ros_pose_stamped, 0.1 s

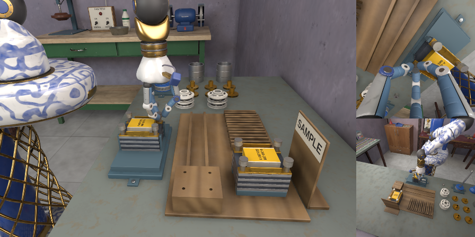R 438 -50 90, -1 1 -100, -99 -12 1, 10, tips 0 -13 145, 12 5 146, -10 7 146. Base. Camera 541 -579 355, -9 88 -47, 100 8 -3
pose: {position: {x: 0.4383, y: -0.0502, z: 0.0904}, orientation: {x: -0.747, y: 0.665, z: 0.006, w: 0.002}}
gripper: {position: 0.0097}
thumb: {thumb_x: 0.0000, thumb_y: -0.0128, thumb_z: 0.1453}
index: {index_x: 0.0122, index_y: 0.0050, index_z: 0.1460}
middle: {middle_x: -0.0102, middle_y: 0.0074, middle_z: 0.1457}
base: {forward: 0.0000, left: 0.0000, turn_left: 0.000}

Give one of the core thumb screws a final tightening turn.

pose: {position: {x: 0.4379, y: -0.0511, z: 0.0938}, orientation: {x: -0.741, y: 0.672, z: 0.006, w: 0.002}}
gripper: {position: 0.0106}
thumb: {thumb_x: 0.0000, thumb_y: -0.0139, thumb_z: 0.1454}
index: {index_x: 0.0132, index_y: 0.0055, index_z: 0.1460}
middle: {middle_x: -0.0113, middle_y: 0.0074, middle_z: 0.1458}
base: {forward: 0.0000, left: -0.0002, turn_left: 0.000}
